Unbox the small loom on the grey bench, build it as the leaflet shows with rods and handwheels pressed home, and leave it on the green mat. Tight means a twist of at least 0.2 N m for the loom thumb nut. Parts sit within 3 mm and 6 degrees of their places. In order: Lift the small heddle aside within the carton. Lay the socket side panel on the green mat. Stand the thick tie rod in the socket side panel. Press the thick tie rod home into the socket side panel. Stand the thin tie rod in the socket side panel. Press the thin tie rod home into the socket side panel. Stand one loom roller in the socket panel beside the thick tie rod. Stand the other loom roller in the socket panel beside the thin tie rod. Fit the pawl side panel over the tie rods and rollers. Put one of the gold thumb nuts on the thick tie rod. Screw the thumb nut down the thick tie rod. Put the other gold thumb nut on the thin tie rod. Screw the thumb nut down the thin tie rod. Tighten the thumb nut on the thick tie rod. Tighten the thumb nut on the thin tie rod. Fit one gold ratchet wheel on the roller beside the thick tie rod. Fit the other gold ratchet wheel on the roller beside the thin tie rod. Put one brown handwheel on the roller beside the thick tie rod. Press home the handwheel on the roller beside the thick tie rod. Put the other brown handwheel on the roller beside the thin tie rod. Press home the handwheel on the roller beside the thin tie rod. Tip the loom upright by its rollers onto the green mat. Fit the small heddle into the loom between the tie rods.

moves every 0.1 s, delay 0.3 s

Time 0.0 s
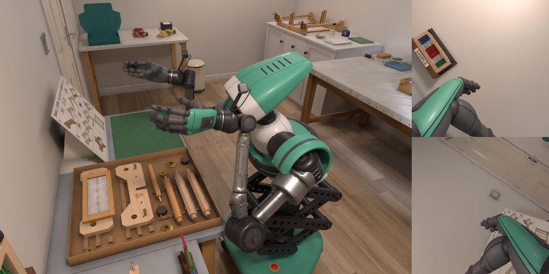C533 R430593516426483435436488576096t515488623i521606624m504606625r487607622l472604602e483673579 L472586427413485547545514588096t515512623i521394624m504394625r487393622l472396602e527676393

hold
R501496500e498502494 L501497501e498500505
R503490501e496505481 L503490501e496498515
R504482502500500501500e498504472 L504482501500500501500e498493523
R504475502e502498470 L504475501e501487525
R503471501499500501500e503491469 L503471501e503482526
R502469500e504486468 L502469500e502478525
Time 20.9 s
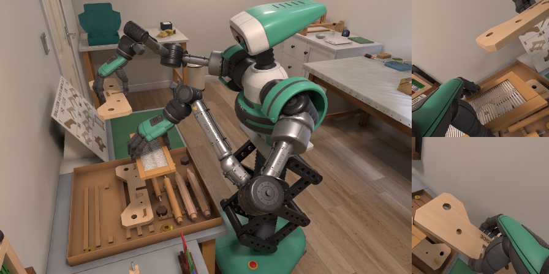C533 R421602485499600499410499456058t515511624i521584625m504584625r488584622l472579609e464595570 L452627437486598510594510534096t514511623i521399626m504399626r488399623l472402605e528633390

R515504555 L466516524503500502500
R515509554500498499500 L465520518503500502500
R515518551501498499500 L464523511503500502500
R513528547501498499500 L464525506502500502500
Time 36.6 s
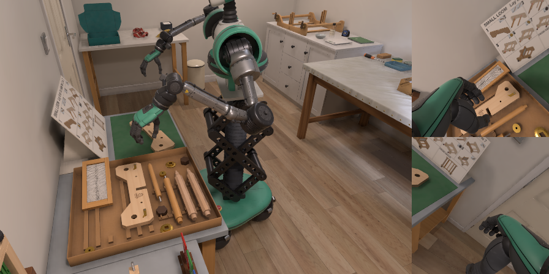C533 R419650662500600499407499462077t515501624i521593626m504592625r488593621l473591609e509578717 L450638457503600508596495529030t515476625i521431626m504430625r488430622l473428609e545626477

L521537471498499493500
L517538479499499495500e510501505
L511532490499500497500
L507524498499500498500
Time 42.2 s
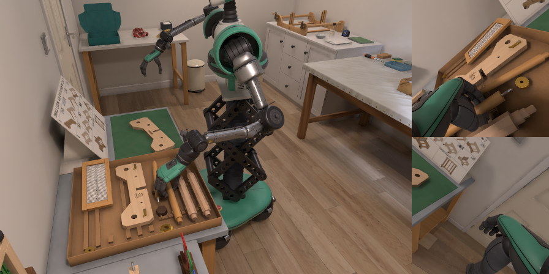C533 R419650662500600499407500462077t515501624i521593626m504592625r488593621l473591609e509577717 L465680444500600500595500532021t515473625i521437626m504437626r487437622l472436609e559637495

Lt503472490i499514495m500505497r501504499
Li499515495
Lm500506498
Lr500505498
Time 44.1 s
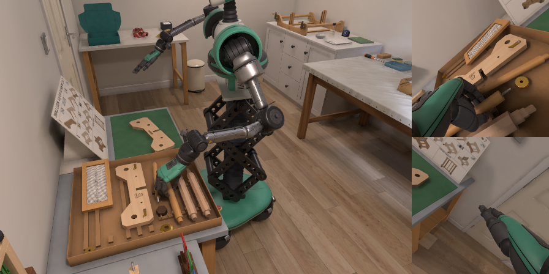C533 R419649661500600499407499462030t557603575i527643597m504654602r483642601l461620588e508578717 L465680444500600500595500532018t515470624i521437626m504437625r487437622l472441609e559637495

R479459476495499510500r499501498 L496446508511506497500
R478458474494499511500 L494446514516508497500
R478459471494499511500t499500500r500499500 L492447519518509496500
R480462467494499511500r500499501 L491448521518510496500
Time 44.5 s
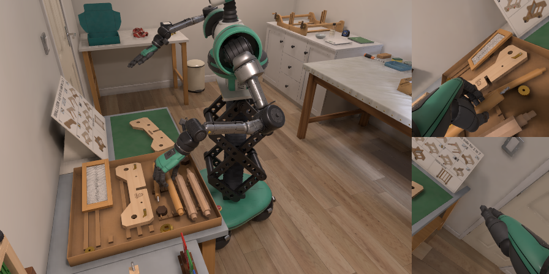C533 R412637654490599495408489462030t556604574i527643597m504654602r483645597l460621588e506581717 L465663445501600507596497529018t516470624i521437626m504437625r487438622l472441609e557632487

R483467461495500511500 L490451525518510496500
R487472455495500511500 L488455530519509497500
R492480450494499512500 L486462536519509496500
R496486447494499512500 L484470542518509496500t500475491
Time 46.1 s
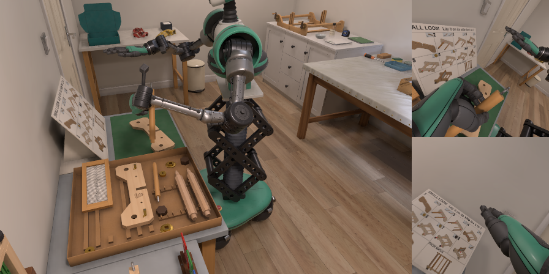C533 R403613576446579471428439467030t555604574i527643597m504654602r482645598l460621588e465625672 L441625514542547578591482462018t515470624i521437626m504437625r487438622l472441609e521626476

R534499488504498494500 L480503556519508497500
R524499492503499496500 L480502556519508497500
R513500496 L480504556518508497500
L481509553516508498500
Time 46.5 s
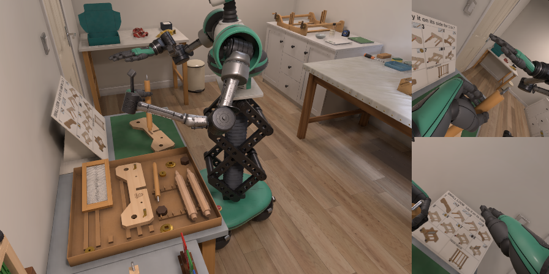C533 R419613564456587477423450460030t555604574i527643597m504654602r482645598l460621587e460624660 L434625536554524580584489447018t515470624i521437626m504437625r487438622l472441609e507634488

L487522538512506498500
L493533521507503499500
L498533507503501499500
L500523501
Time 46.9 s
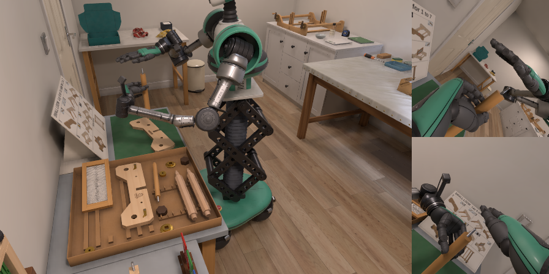C533 R423613563458588478422453459030t555604574i527643597m504654602r482645598l460621587e460624658 L426627558565503576576501435018t515470624i521437626m504437625r487438622l472441609e496640504

L500511499
L500504500
Lt499476491m501507497
hold
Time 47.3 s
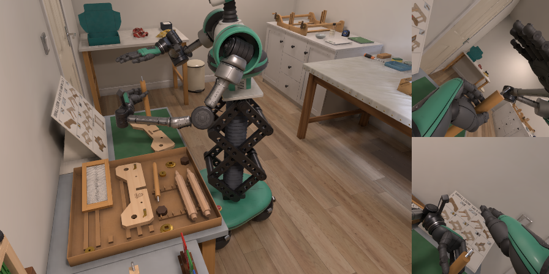C533 R423613563459588478422453459030t555604574i527643597m504654602r482645598l460621587e460624658 L425638561566498575575502434018t515470624i521437626m504437625r487438622l472441609e495641508

hold
L500501502499500502500
L500503504499500503500
Rl500500499 L500504506499500504500
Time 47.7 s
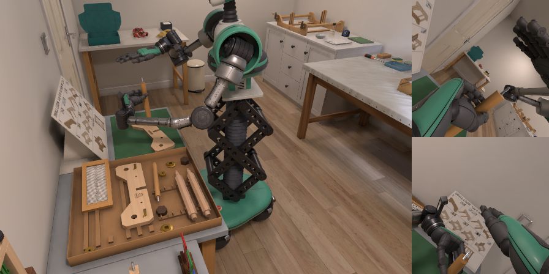C533 R423613563459588478422453459030t555604574i527643597m504654602r482645598l460622587e460624658 L425639561566499575575502434018t515470624i521437626m504437625r487438622l472441609e495641508

L500504506499500504500
hold
Rl500501499
Rl500501499
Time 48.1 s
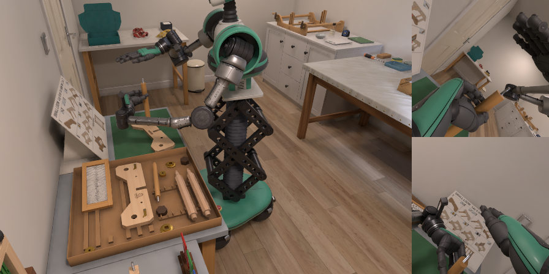C533 R423613563459588478422453459030t555604574i527643597m504654602r482645598l460621588e460624658 L425640562566502575575505434018t515470624i521437626m504437625r487438622l472441609e495641509

hold
Rl500501499
L501500499
Rl500501499 L502500497
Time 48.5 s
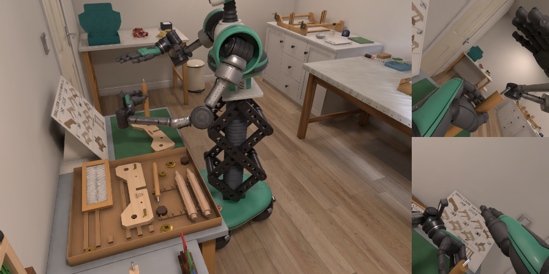C533 R423613563459588478422453459030t555604574i527643597m504654602r482645598l461621588e460624658 L425641563566504575575506434018t515470624i521437626m504437625r487438622l472441609e495641509

Rl500501499
hold
hold
Rl500500499 L500500501
L500502501
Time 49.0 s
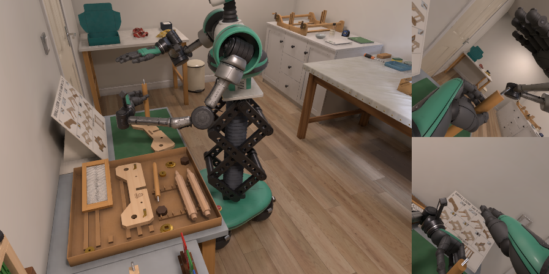C533 R423613563459588478422453459030t555604574i527643597m504654602r482645598l461622587e460624658 L426641562566504575575505434018t515470624i521437626m504437625r487438622l472441609e495641508

L500504501
Rl500499500 L500505500
Rl499503496 L500505500
L500506500
L500506500
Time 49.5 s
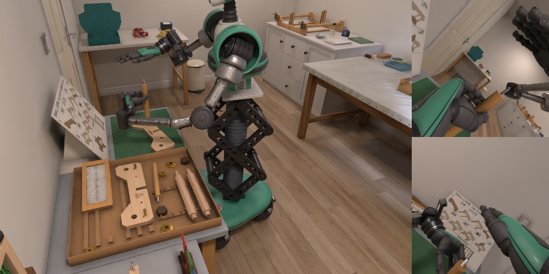C533 R423613563459588478422453459030t555604574i527643597m504654602r482645598l461620589e460624658 L425642563566504575575506434018t515470624i521437626m504437625r487438622l472441609e495641509

L500506500
L500507500
L500498500
L500496500
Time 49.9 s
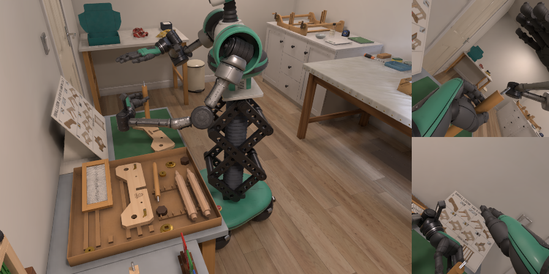C533 R423613563459588478422453459030t555604574i527643597m504654602r482645598l461620588e460624658 L425644562566503575575506434018t515470624i521437626m504437625r487438622l472441609e495641509

hold
hold
hold
hold
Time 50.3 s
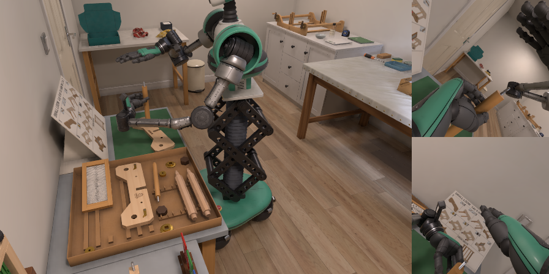C533 R423613563459588478422453459030t555604574i527643597m504654602r482645598l461621588e460624658 L425644563566504575575505434018t515470624i521437626m504437625r487438622l472441609e495641509

R499509498
R497520496500499500500
R496532495500499501500
R495538494500498501500
R496540494
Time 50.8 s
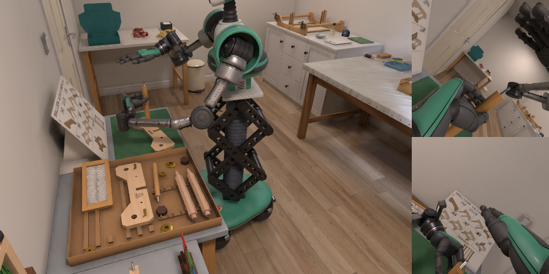C533 R422617562459588478422453459030t555604574i527643597m504654602r482645598l461621588e461625659 L425644562566504575575505434018t515470624i521437626m504437625r487438622l472441609e495641509

R497537496500499501500e511510508
R499530498e508507507
R500521499
R500510500
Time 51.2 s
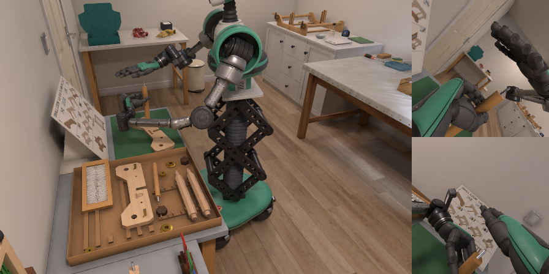C533 R421632560458588477423452457030t555604574i527643597m504654602r482645598l461621588e466631662 L425644562566504575575505434018t515470624i521437626m504437625r487438622l472441609e495641509

hold
hold
R501500500
hold
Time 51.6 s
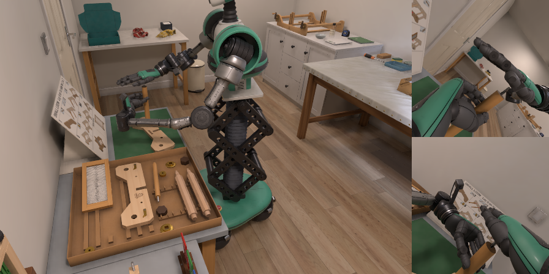C533 R420638559458588477424452457030t555604574i527643597m504654602r482645598l461621588e468632663 L425644562566504575575505434018t515470624i521437626m504437625r487438622l472441609e495641509

R501502500 Lt501476492r501505498
R500504500
R500506500
R500505500
R500505500
R500505500
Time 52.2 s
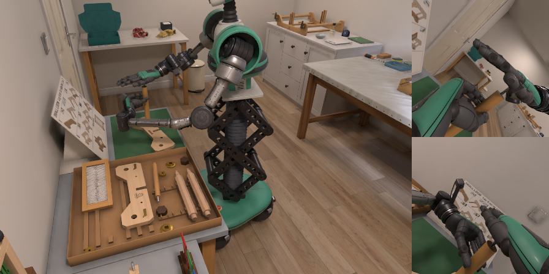C533 R421639559458588477424452457030t555604574i527643597m504654602r482645598l461621588e468632663 L425644562566504575575505434018t515471624i521438626m504437625r487438621l472441609e495641509

R500505501
R501505501
R501505500
R501506500
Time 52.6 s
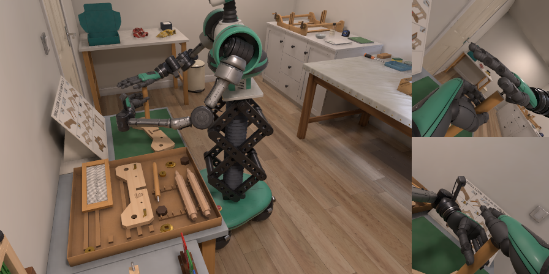C533 R421641559458588477424452457030t555604574i527643597m504654602r482645598l461621588e469633663 L425644562566504575575505434018t515471624i521438626m504437625r487439621l472441609e495641509

R500506500
R500507500l500499500
R501507500
R501508500 L500498500
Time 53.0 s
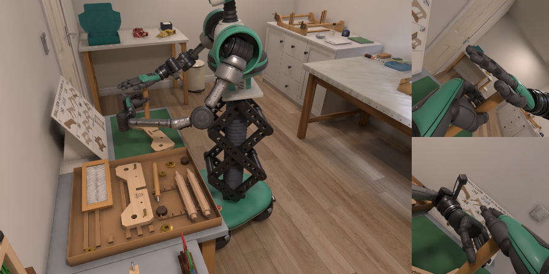C533 R421643560458588477423452457030t555604574i527643597m504654602r482645598l460621587e470634664 L425644563566504575575505434018t514471624i521438626m504438625r487439621l472441609e495641509

R501509500l499504495 Lt503474491i500513496m500505498r500503499
R500511500
R500513500
R500515500
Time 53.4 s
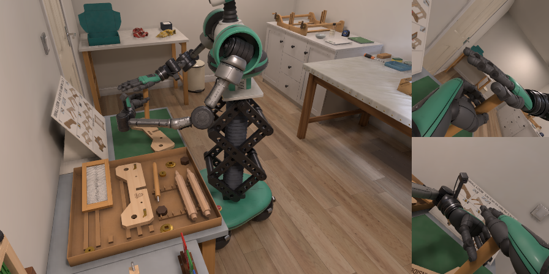C533 R421644559458588477424452457030t555604574i527643597m504654602r482645598l461618591e470634664 L426644562566504575575505434018t513472625i521439625m504438625r487439621l472441609e495641509

R500517500
R499518500
R499520500
R498522501 Lt506474491
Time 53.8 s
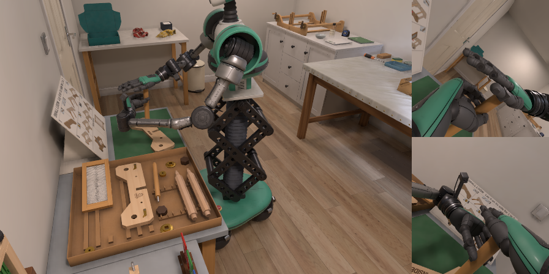C533 R421645559458588477424452457030t555604574i527643597m504654602r482645598l461621588e470634664 L426644562566504575575505434018t513472625i521439626m504438625r487439621l472441609e495641509

R498501500500500500500 L498501500
hold
R497500499
hold
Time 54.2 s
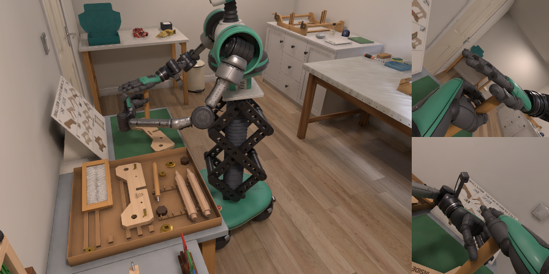C533 R421645559459588477423453457030t555604574i527643597m504654602r482645598l461621588e470634664 L426645562566504575575505434018t512472624i521439626m504438625r487438621l472441609e495642509

L501499500
L501499500
Lt506473491
R500496501
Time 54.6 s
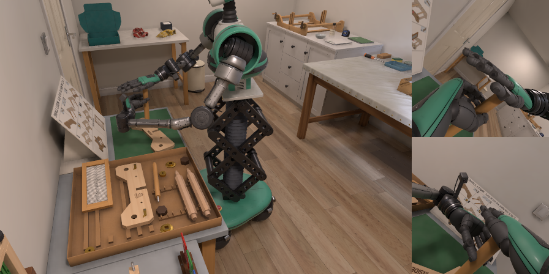C533 R420645559459588477423453457030t555604574i527643597m504654602r482645598l460621588e470634664 L425645562566504575575506434018t513471625i521439626m504438625r487439621l472441609e495642509

R501489501
R501481500
R501476500500500501500
R500481500 Lt507474491i499514495
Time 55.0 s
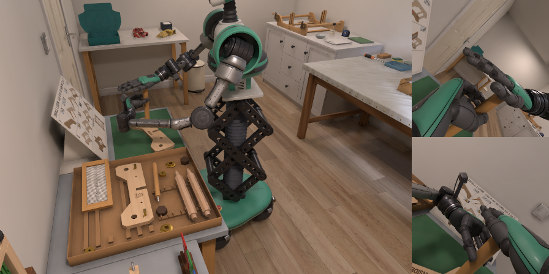C533 R420644560459588477423453457030t555604574i527643597m504654602r482645598l460621588e470634664 L425645562566504575575506434018t514471625i521438626m504438625r487438621l472441609e495642509

hold
hold
hold
R500489500
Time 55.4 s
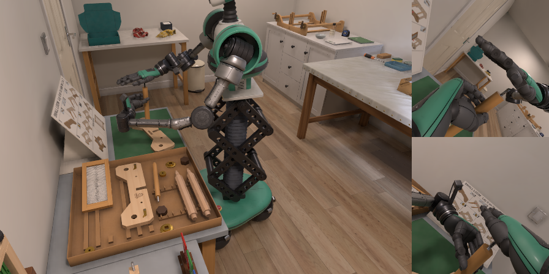C533 R421636560458588477424452457030t555604574i527643597m504654602r482645598l460621588e468633662 L425645562566504575575506434018t514471625i521438626m504438625r487438621l472441609e495642509

R501478501l500499500e491491497
R503467502e488488495
R505462505e487487495
R507460506l499504495e488488494
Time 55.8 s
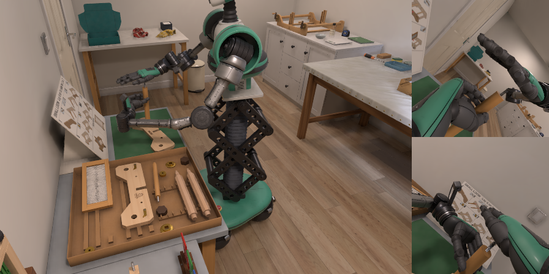C533 R420634560458588477424452457030t555604574i527643597m504654602r482645598l460621588e466631662 L425645562566504575575506434018t514471625i521438626m504438625r487439621l472441609e495642509

R507464507e489488494
R506473505e492491495
R504481503e494493496
R502490501
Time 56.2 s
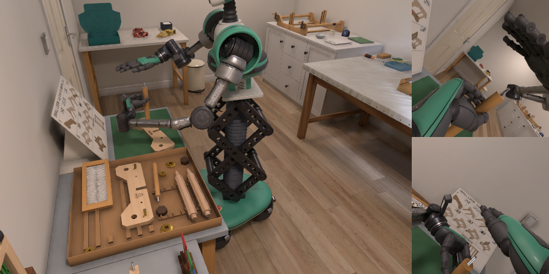C533 R423619561458588477424452457030t555604574i527643597m504654602r482645598l461619589e462626660 L425645562566504575575506434018t514471625i521438626m504438625r487439621l472441609e495642509

hold
hold
L498499500499500498500
L496499500499500496500
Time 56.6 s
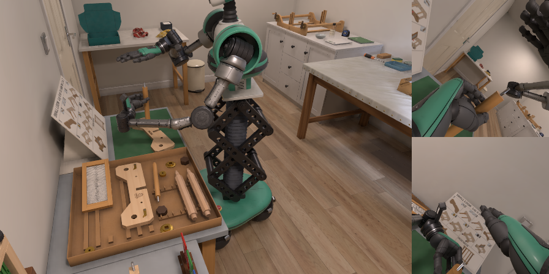C533 R424612563458588477424452457030t555604574i527643597m504654602r482645598l460621588e460624658 L425645562566504575575506434018t514471625i521438626m504438625r487439621l472441609e495641509

hold
hold
L500500500
Lt508474491
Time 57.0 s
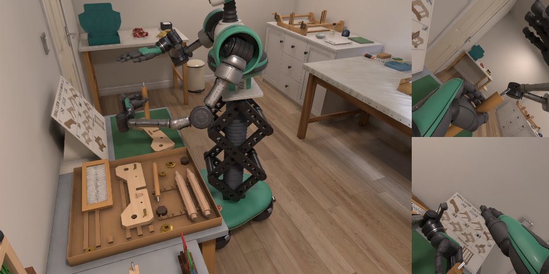C533 R424612563458588477424452457030t555604574i527643597m504654602r482645598l460621588e460624658 L424645562566502575575503434018t514471625i521438626m504438625r487438621l472441609e494641509

hold
R500501500
R498509499
R496520497
R493532494
R492539492500501500500
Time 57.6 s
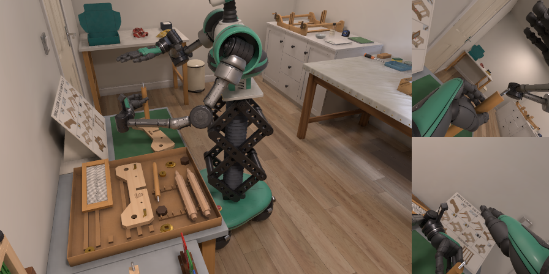C533 R424613562458588477424452457030t555604574i527643597m504654602r482645598l460621588e461625659 L424645562566502575575503434018t515471625i521438626m504438625r487439621l472441609e494641509

R493542493 L500499500
R495539495e511510506
R497531498499500499500
R499522500
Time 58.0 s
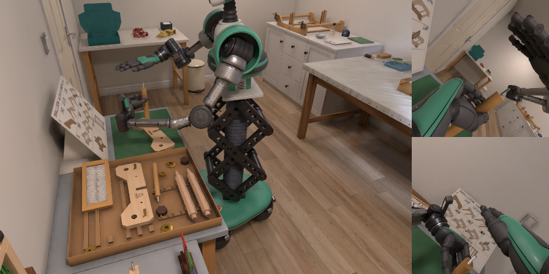C533 R421626560458588478423452457030t555604574i527643597m504654602r482645598l460621588e465630660 L424645562566502575575503434018t515471625i521438626m504438625r487439621l472441609e494641509

R501512500
hold
hold
hold
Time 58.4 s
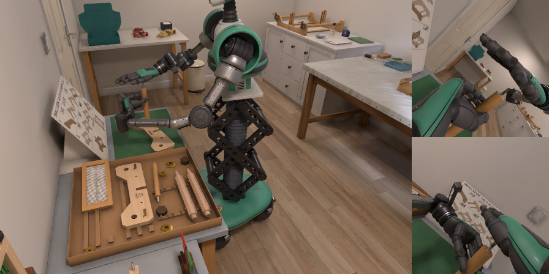C533 R420638559459588477423453457030t555604574i527643597m504654602r482645598l460621588e468633662 L424645562566502575575503434018t515471625i521438626m504438625r487439621l472441609e494641509

R500500500
R500502500l500499500
R500505500
R500506500
R501506500l499504495
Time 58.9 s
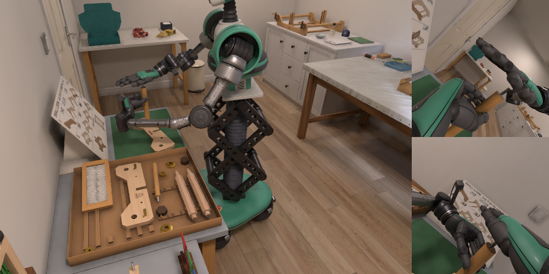C533 R420639559459588477423453458030t555604574i527643597m504654602r482645598l460621588e468633662 L424645562566502575575503434018t515471625i521438626m504438625r487439621l472441609e494641509

R501505500
R501505501
R500505501
R500505500
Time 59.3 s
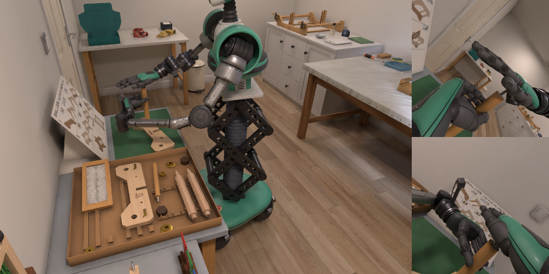C533 R420641559459588477423453458030t555604574i527643597m504654602r482645598l461620589e469634663 L424645562566502575575503434018t515471625i521438626m504438625r487439621l472441609e494641509

R500505500
R501506500
R500507500
R500508500
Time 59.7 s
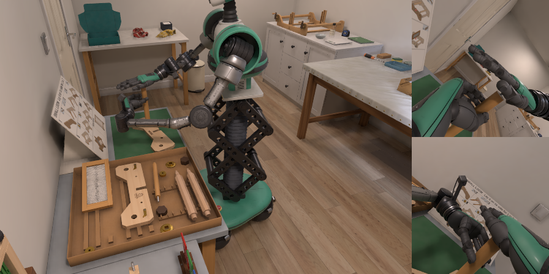C533 R420643559459588477423453458030t555604574i527643597m504654602r482645598l460620588e470634663 L424645562566502575575503434018t515471625i521438626m504438625r487439621l472441609e494641509

R501508500
R501509500
R501511500 Lt509474490i499515494r500502499
R500513501
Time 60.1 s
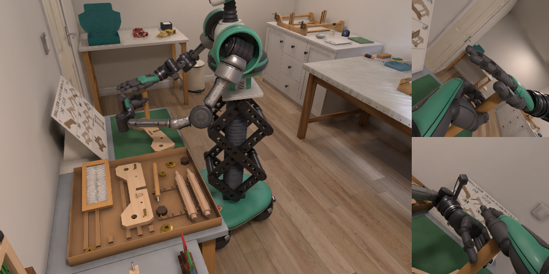C533 R420644559459588477423453457030t555604574i527643597m504654602r482645598l460621588e470634663 L425645563566502575575503434018t515471625i521438626m504438625r487439621l472441609e494641510

R500515501
R500517501
R501516500
R500517500
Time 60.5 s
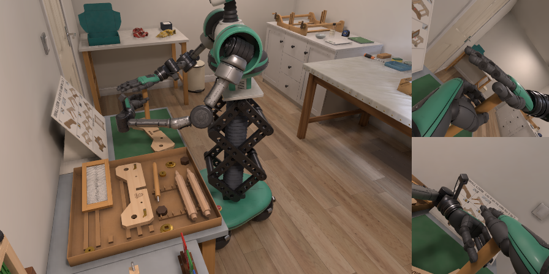C533 R420645559459588477423453457030t555604574i527643597m504654602r482645598l460621588e471635663 L425645562566502575575503434018t514472625i521439625m504438625r487439621l472441609e494641509

R500518500
R500520500
R500522500e505504503
R500524500
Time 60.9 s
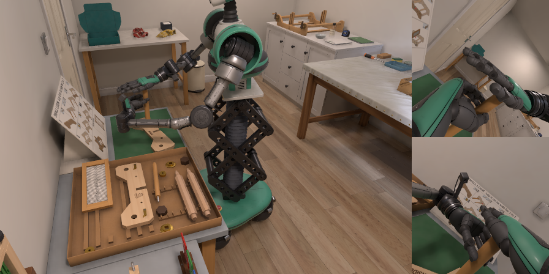C533 R420646559460588477423453457030t555604574i527643597m504654602r482645598l460621588e471635663 L425645562566502575575503434018t514472625i521439625m504438625r487439621l472441609e494641509

R499526501
R499501500500500500500 L498501500
R499501500501501501500 Li499513495m500504498r501501500
L498500499
